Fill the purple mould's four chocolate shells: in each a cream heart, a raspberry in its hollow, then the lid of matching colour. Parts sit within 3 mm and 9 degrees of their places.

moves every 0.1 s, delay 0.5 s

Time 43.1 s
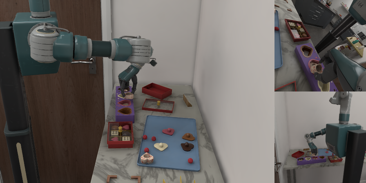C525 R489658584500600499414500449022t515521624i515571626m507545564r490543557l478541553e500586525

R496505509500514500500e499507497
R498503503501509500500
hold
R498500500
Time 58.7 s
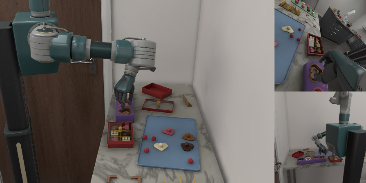C525 R491659551500600500456500410022t515521625i515573626m507543574r490541566l478540559e505581501

R516501464499492499500t500501500i500499500m500501500r500501500l500499500
R516503464499492499500r500500501
R515509465500492500500m500500502l500500501e493496473
R514514468500492500500e494497480
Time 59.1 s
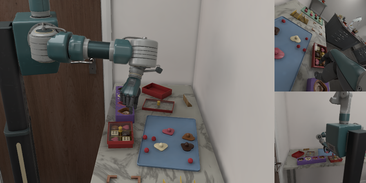C525 R499658535500600500467500406018t515523624i515570626m506543574r490540566l479539560e505577487

R510517478499491500500e496502488
R505517489499492499500
R501514496500493499500
R499508499500495500500
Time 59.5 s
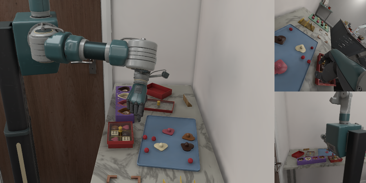C525 R506660519500600500479500402017t515525624i515569626m506544574r490540566l479539560e502575474

hold
R499500501
hold
hold
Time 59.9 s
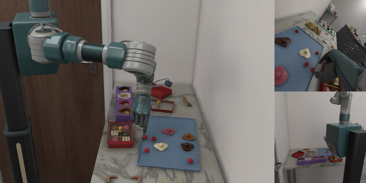C525 R510667513500600500491500400017t515525624i515569626m506544574r490540566l479539560e501576471

hold
R499507502
R499514503
R500516502
R499514501500499499500t500503500i500497500
R499510500t500505499i500494499m500500499r500500499l500500499
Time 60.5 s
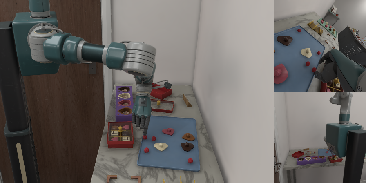C525 R510668513500600500493500400017t515525624i515569626m506544574r490540566l479539560e502577471

R499506501t500502500i500497500m500500501r500500499l501500500
Rm500500501r499500500
Rm500500501r500500501
Rt500502500i500496500
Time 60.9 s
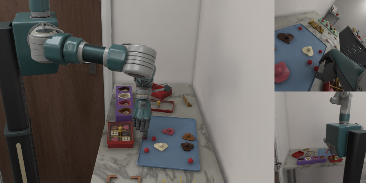C525 R510673513500600500493500400017t515525624i515569626m506544574r490540566l479539560e502580474

Rt500505500i500494500
Ri500493500
Rt500505500i501493500
Rt500502500i500496499m500500499r500500499
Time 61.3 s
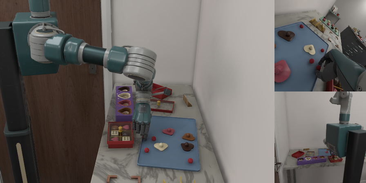C525 R510676513501600500494500400013t515527624i516566626m506543575r490540566l479539559e502581474

Rt500506498i501493497m500500497r500500497l500500498
hold
R498496501t500509498i501492498m500500497r500500497l500500497
R498490501500499500500t501508498m500500497r500500497
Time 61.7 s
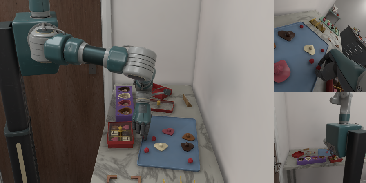C525 R510676513501600500493500400007t515530625i515562626m506543575r490540566l479539560e502581474

R498482502m500500497r500500497l500500498
R497475505500498500500m500500497r500500497l500500498
R493469513
R488468522500498500500m500500497r500501498l500501498
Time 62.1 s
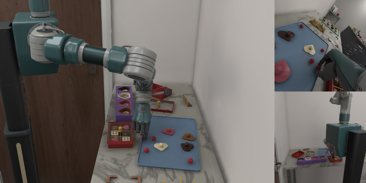C525 R510676513501600500493500400007t515530624i516560625m506544572r490540564l479539558e502581474

R483476532500498500500
R480485538499498500500
R479493540499498500500
R479498541500498500500
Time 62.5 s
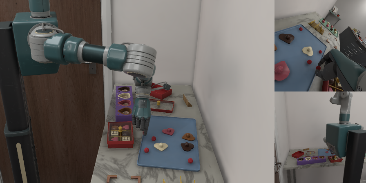C525 R509667515500600500496500400006t515530624i516560626m506544569r490540561l479539555e502576473

R478500540500498501500e505497543
R478501540501498500500e503493546
R479502539501498500500e500497543
R480505536500498500500
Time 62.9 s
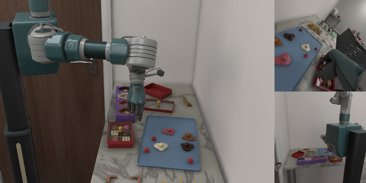C525 R502658528501600499498499400006t515530624i516560626m506544567r490541559l478540554e505575485

R484507529500498500500
R489508520
R494508511501498500500
R497506504
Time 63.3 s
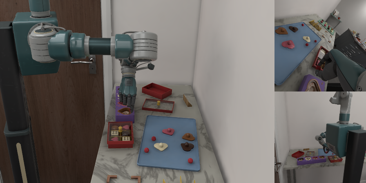C525 R493658545501600500501500400006t515530624i516560626m506544567r490541559l478540554e505574504

R498503501500499500500
hold
hold
hold
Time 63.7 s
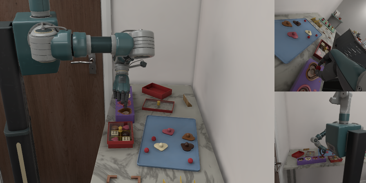C525 R487662556500600499504499400006t515530624i516560626m506544567r490541559l478540554e504577514

hold
R500503500
R500506499
R499507499
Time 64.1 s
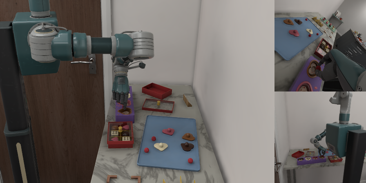C525 R486663556500600500505500400006t515530624i516560626m506544567r490541559l478540554e503578514

R499507500
R499506500
R499504500t501506499i501494499
R499502501t500502500i500498500
R499501501t500499500i500501500
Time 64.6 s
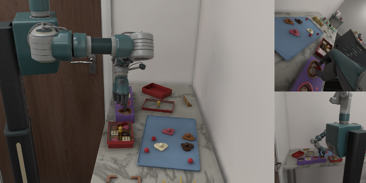C525 R487665556500600500505500400006t515530624i516560626m506544567r490541559l478540554e503579514

Rt500499500
Rt500498499i500502499
Rt500498500i499503500
Rt500494500i499508500m500500501r500500501l500500501
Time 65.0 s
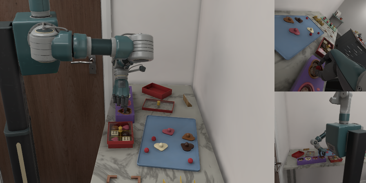C525 R487667556500600500505500400007t515530625i515560627m506544566r490541559l478540554e503580515

Rt500496500i499506500m500499503r500499504l500499502
Rt500499500i500504499m500498504l500499504
Rm500498504r500500504l501499504
Rm500499503r500500502l501500503
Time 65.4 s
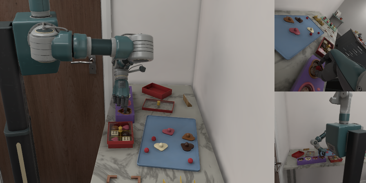C525 R487667556500600500505500400010t515528624i515562626m506544566r490541559l478540554e503580515

Rt500501500m500500502r500500502
Rr500500502l500500501
Rm500501501l500500501
Ri500499500m500501501
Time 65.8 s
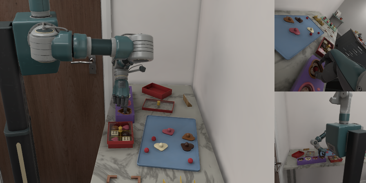C525 R487667556500600500505500400015t515525624i515567625m507542570r490540563l478539557e503580515

Rm500501501
R498495501500499500500m500501501
R499490500t500498500i500502500m500501501
R501485494
R504482486
R508484474500499500500
R512488463
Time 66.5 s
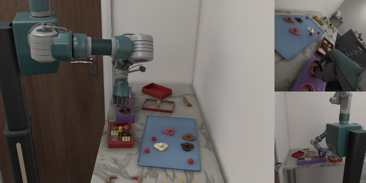C525 R487666556500600500506500400014t515526625i515567625m507543573r490540566l479539559e503580515

R514494455
R516497452
R516499451499499500500
R516499451
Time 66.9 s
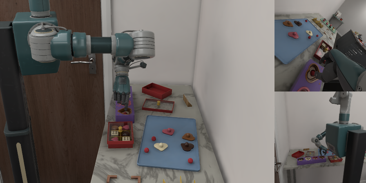C525 R489660550500600500507500400018t515524625i515569625m507543574r490540566l479539559e505575507

R515499451
R515500451e487490455
R516501451500499500500
R516503452
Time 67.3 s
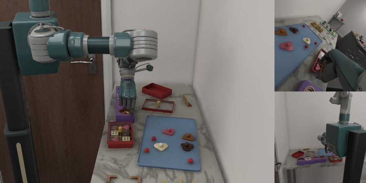C525 R497658529500600500508500400018t515524625i515570625m507543574r490540566l479539559e505570487

R513509457
R511514464499500499500e484513469
R507517477499499499500e489517479
R504517488e494518489
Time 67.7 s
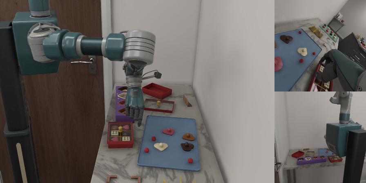C525 R505658508500600500509500400018t515524625i515570625m507543574r490540566l479539559e500566466

R501513496e498515495
R499508499e498510496
hold
hold
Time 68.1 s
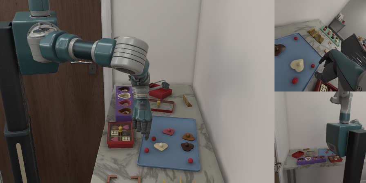C525 R510664493500600500510500400018t515524625i515570625m507543574r490540566l479539559e493570453

hold
hold
hold
R499507499
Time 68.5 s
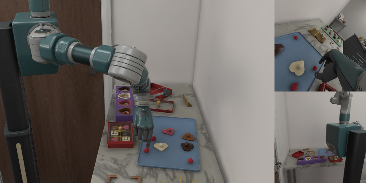C525 R511668491500600500510500401018t515524625i515570625m507543574r490540566l479539559e493574452

R499513497500499500500
R499515497
R499513499t500503500i500498500
R499510501t500504499
R499506501t501507499i501495499m500500498r500500498l500500498
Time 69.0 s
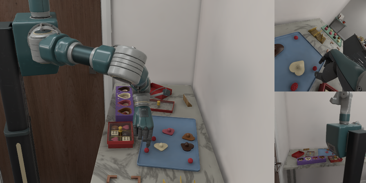C525 R511669491500600500510500401018t515524625i515570625m507543574r490540566l479539559e493575452

Rt500501500i500499500m500500501r499500500l500499500
R499500501t500504499i500496499m500500499r500500499l500500499
Rt500499501i499500501m499500502r500500501l500500501
Rt500503500i500497500r500500501
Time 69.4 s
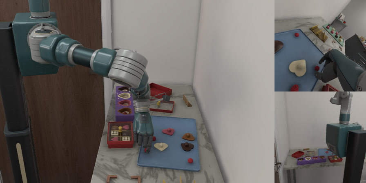C525 R511675490500600500511500401015t515526624i515568625m507543574r490540566l479539559e493578453

Ri500497501
Rt500504500i500495500
Rt500504500i500495500
Rt500499500i500498499
Rt501504499i501494498m500500498r500500499l501500499
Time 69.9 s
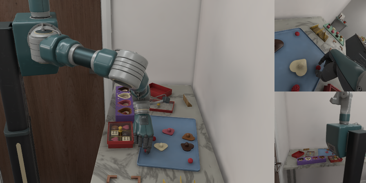C525 R511676490500600500511500401010t515529624i515566625m506543574r490540565l478539559e493578453

Rt501505498i501494498m500500497r500500497l501500497
Rt501507498
R498495500m500500497r500500497
R498490501499501500500t500506499m500500497r500500497l500500498
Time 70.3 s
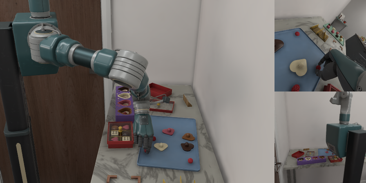C525 R511676490500600500511500401007t515531625i515562626m506543575r490540566l478539559e493578453

R498482502m500500497l500501498
R498475506t500501500i500498500m500500497r500501498
R495470515m500500497r500501498l500501498
R494474520t499500501i499501501m500500505r500500505l500499505
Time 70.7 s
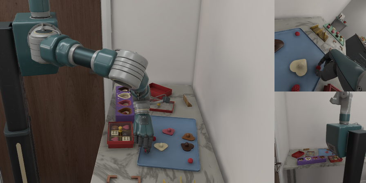C525 R511675490500600500511500401005t516532624i516560625m506544572r490540563l479539557e493578453

R496486513i500500501
Rt499501501i500499501m500500506
Rt500503501i500497501
Rt500504500i500496500
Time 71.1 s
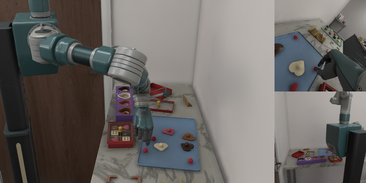C525 R510665493500600499510499401000t516537623i516556624m506544568r490541560l479540555e493574452

R498499499t500494500i499507500
R498499495t500487500i499513500
R499501491501500500500t500485500i499515500
R499504489
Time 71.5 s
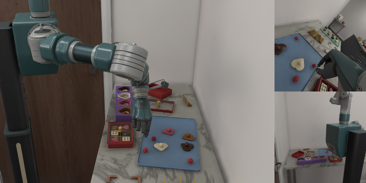C525 R509662496500600499510499401000t515537624i516555626m506544574r490540566l478539560e494573454

R498508491
R498512495
R499512498
R499509500
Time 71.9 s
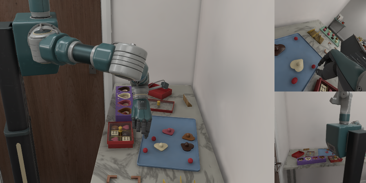C525 R509662494500600500510500401011t515529625i515565626m506544574r490540566l478539560e492572451

R499505500
hold
hold
hold
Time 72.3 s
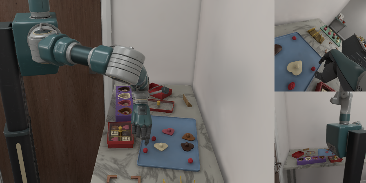C525 R509667491500600500510500401017t515524624i515569626m506544574r490540566l478539560e491574450

hold
hold
R499507500
R500514498
R500516499
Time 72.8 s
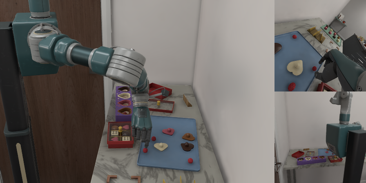C525 R509668491500600500510500401018t515524624i515569626m506544574r490540566l478539560e492575450

R499513500t500503500i500497500
R498510501t500505499i500496499m500500499l500500499
R499506501t500502500i500498500m500499500l501500500
Rt500503499i500497499m500500499e499504499
Rt500504499i500495499m500500497r500500497l500501498
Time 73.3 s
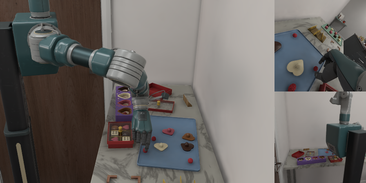C525 R510673490500600500510500401018t515524624i515569626m506544574r490540566l478539560e492578451

Rt501500500i500499500m500501500r500500501l500501500
Rt500502500i500497500m500500499r500500499l500500499
R499500501t500501501i500499501m500500503r500500502l500499501
Rt500502501i500497501m500500502
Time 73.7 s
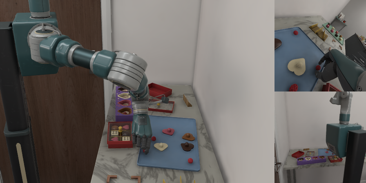C525 R510676490500600500510500401013t515527624i516566625m506543574r490540566l479539560e493580452

Rt500503500i500496500
Rt500505500i500494500
Rt500503499i500496499
Rt500506499i501493498m500500497r500500497l501501498
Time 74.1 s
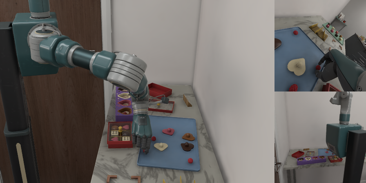C525 R510676490500600500510500401009t515529624i516563625m506543573r490540565l479539559e492580452

Rt500506498
Rt500508498i501493498m500500497r500500497l501500497
Rm500500497r500500497l500500498
hold
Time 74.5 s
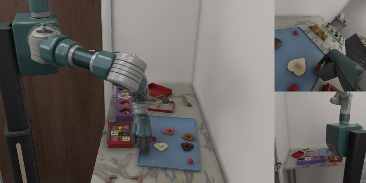C525 R510676490500600500510500401007t515530625i515561626m506544574r490540566l478539559e492580452

Rm500500497r500500497l500501498
hold
R499498501m500500497r500501498l500501498
R499495501
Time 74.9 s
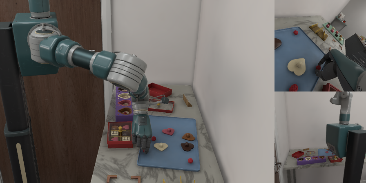C525 R510676490500600500510500401007t515531624i515560626m506544571r490540562l479539556e492580452

R499490501
R498482502
R497475505
R495469515499501500500
R492468526
R490475539
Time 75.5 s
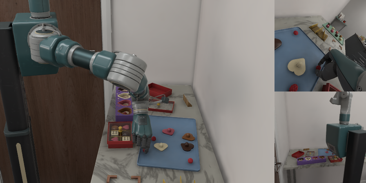C525 R510675490500600500510500401007t515531624i515560626m506544567r490541559l479541554e492579451

R488485549
R487493553
R486498554501501500500e520503548
R485500554e518497553
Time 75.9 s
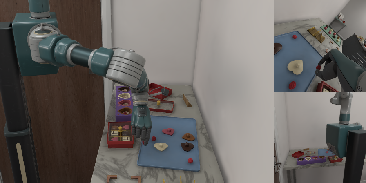C525 R508664494500600500509500400007t515531624i515560626m506544567r490541559l478541554e493574453

R485500553e514497555
R485500553e510496556
R485500553
R486499554500501500500e502500553
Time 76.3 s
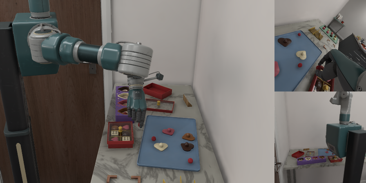C525 R503658514500600499509499400007t515531624i515560626m506544567r490541559l478541554e501575471

R486500553e498502552
R486499553
R485500552
R487503547e490516540
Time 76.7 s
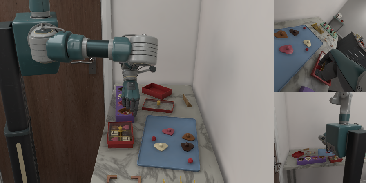C525 R497658537500600500508500400007t515531624i515560626m506544567r490541559l478541554e505574496

R488505541501501500500e490523530
R491508530e491527520
R494509520e492527513
R497508511e494522507
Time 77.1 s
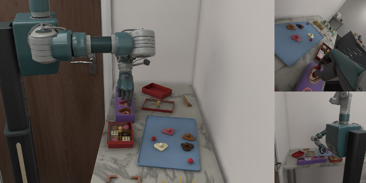C525 R490658560500600499507499400007t515531624i515560626m506544567r490541559l478541554e503576518

R498506504e497514501
R499504500500501500500
R499501500
Rt502507498r499501499
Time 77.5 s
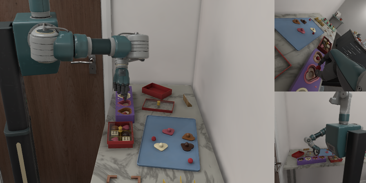C525 R486661576500600500506500400007t515531624i515560626m506544567r490541559l478541554e498587528

hold
hold
R499503500
R500506501e498510499
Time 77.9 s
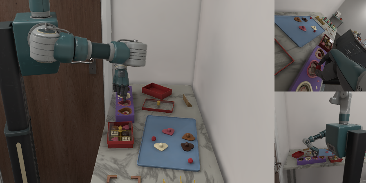C525 R485663577500600500505500400007t515531624i515560626m506544567r490541559l478541554e497591529

R499507501e497515498
R499507500e498512497
R499505499e498510498
R499503500t500505499i501495499e498509498
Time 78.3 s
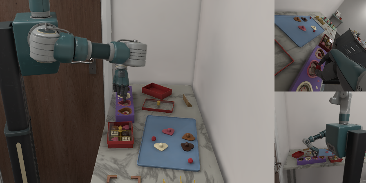C525 R485663578500600500505500400006t516531624i515560626m506544567r490542559l478541553e497591529

R499502500t500502500i500498500e499505499
R499502500t500499500i500501500e499504500
Rt500499500e500500500
Rt500498500i500502500
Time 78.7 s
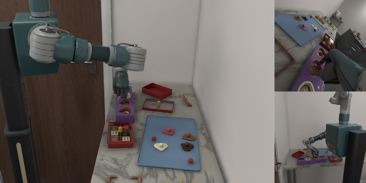C525 R486666578500600500505500400006t516531624i515560626m506544567r490542559l478541553e496596528

Rt500498500i499502500
Rt500496500i499506500m500500501r500500501l500500501
Rm500499503r500500502l500500502
Rt499499500m500498504l500500503
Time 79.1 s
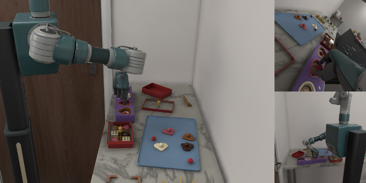C525 R485667578500600500505500400008t516530625i515562626m506544567r490542559l478541553e496598528

Rm500499504r500500502l500500502
Ri500500499m500499503r500500502l500500502
Rm500500502r500500502
Rm500500502r500500502l500500502
